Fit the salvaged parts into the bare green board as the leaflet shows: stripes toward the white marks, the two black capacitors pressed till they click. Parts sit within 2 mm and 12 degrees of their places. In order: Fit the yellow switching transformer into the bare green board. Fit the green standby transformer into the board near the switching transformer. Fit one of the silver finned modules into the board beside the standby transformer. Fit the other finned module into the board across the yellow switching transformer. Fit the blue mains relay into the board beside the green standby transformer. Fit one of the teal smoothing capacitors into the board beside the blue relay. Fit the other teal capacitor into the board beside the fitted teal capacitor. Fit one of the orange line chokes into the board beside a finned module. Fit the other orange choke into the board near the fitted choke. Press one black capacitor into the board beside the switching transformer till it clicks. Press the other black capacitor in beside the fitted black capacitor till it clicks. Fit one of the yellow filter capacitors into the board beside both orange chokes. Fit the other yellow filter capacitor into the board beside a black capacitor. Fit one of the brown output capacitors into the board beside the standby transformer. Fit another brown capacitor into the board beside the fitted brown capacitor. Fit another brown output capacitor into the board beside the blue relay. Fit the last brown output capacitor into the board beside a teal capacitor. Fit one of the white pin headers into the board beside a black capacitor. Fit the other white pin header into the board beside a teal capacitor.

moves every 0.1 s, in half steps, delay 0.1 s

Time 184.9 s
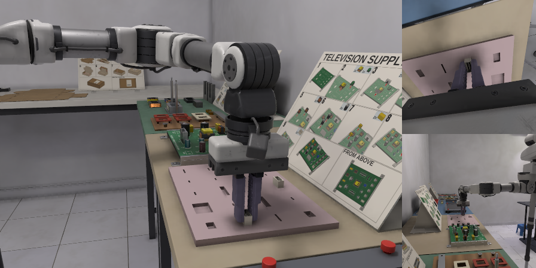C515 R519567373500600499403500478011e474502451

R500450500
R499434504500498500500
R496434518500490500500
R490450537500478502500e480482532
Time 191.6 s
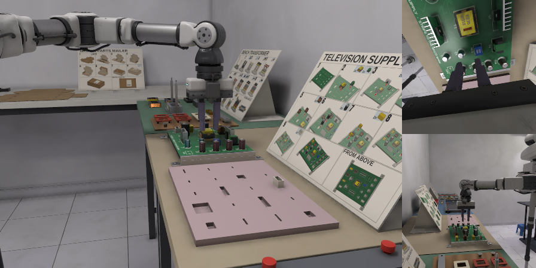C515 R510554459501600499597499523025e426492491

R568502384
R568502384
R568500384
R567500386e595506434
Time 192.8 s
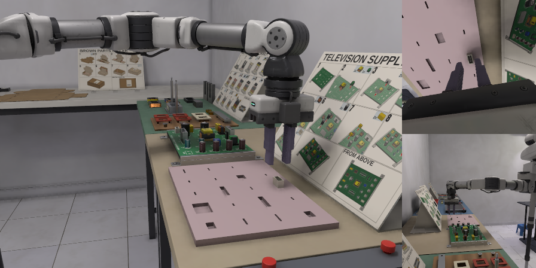C515 R540558408500600498597500523025e467495461

R500530498
R500516500
hold
hold
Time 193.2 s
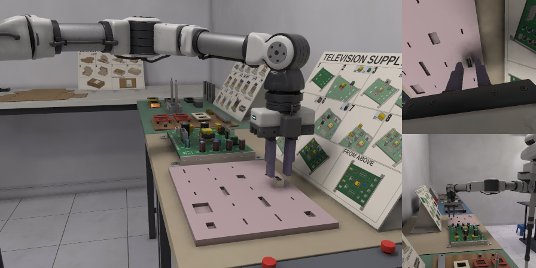C515 R540562408501600498597500523025e467497461

R500500500
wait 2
R500504498
R500510498502500498500
R500516498
R500518500
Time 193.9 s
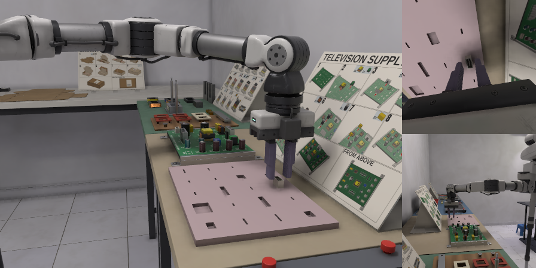C515 R540564408501600499597499523025e467498461

R502516500
R502510500
R500504500
hold
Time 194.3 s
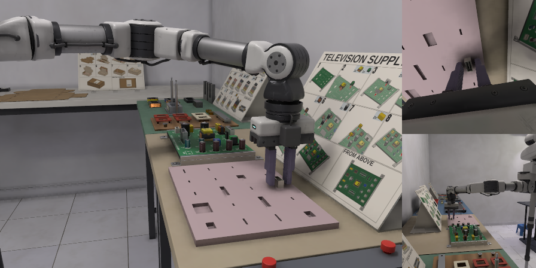C515 R540566408501600499597499523025e468499461

R500500500500500500475
hold
R500500500
hold
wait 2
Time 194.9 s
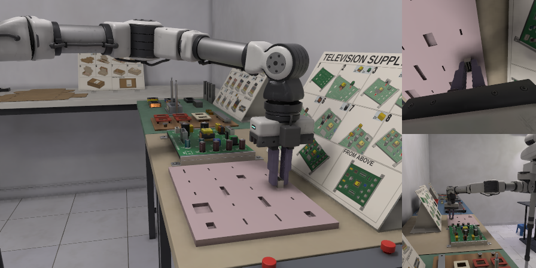C515 R540566408501600499597499523011e468499461

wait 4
R500490500
R500476500
R500452502500502500500
R499434504500508500500
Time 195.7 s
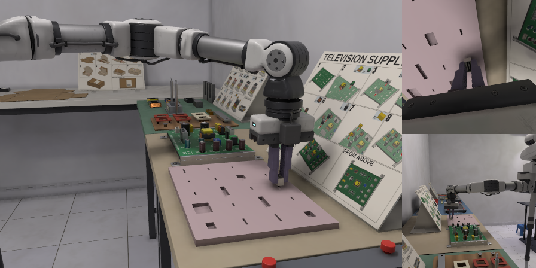C515 R540563408501600499597499523011e467497461

R492434508500526502500
R484450515500546502500
R471474530500570502500
R462488542500588500500e458504548
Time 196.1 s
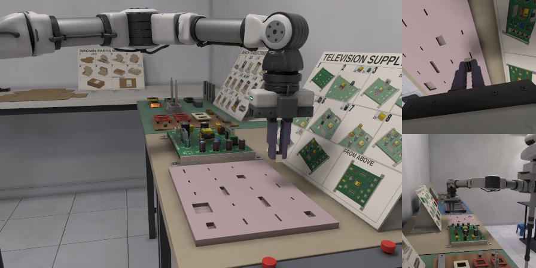C515 R538552410501600499600499500011e464491464

R449496554498600500500
R439500560500604500500
R434498565500606500500
R431498568500606502500
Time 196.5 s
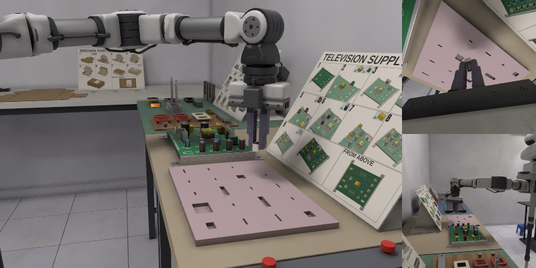C515 R527551421502600499577498437011e452493476

R431498570500606502500
R431500568500606500500e420512552
R433500567500606500500e419516547
R436500565500606500500
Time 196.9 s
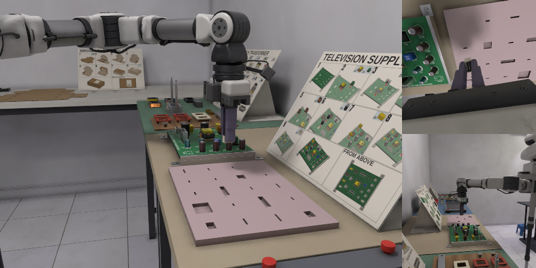C515 R513551435502600499515499401011e436495487

R439500562500606500500
R442500555500606500500
R450500548500606500500e438510521
R460500540502602500500e447512517
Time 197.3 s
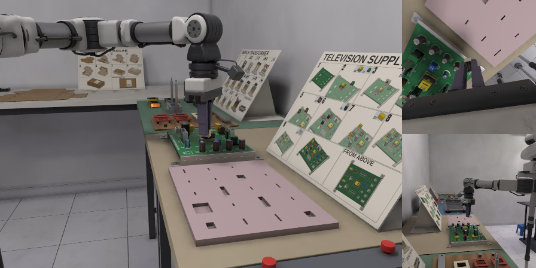C515 R501551447502600498445500416011e421496493

R468504532502592500500
R476508523500580500500
R482524516500560500500
R490538510500542500500
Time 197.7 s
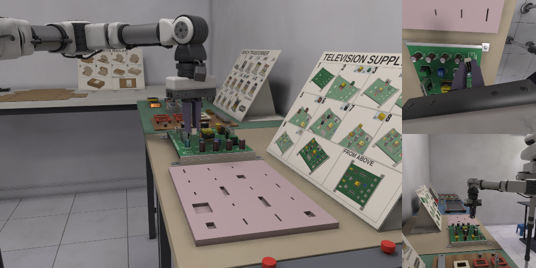C515 R495552453502600498407501463011e414498495

R495544505500524500500
R498542502
R500528500
R500516500502500500500
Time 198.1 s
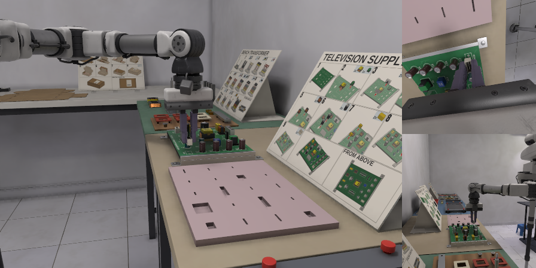C515 R494561454501600498403501477011e413502495

hold
hold
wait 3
R500504500498502500500
R500508500
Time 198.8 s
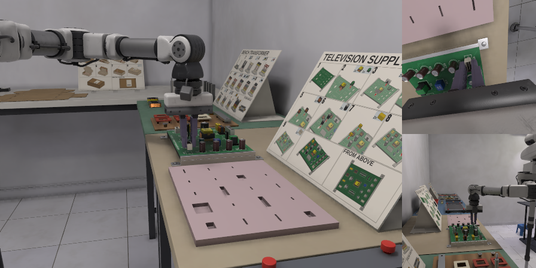C515 R494562454501600499403501477011e413502495

R500510500
R500510500
R500510500
R500508500
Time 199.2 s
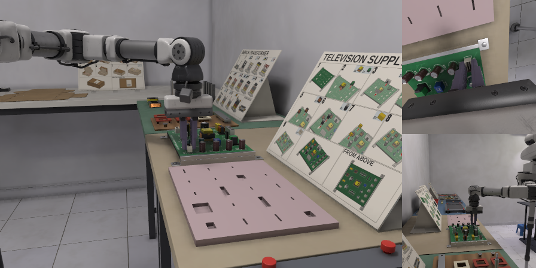C515 R494564454501600498402501478011e413503495

R500506500
hold
hold
R500500500
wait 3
R500500500500500500510
R500500500500500500509
hold
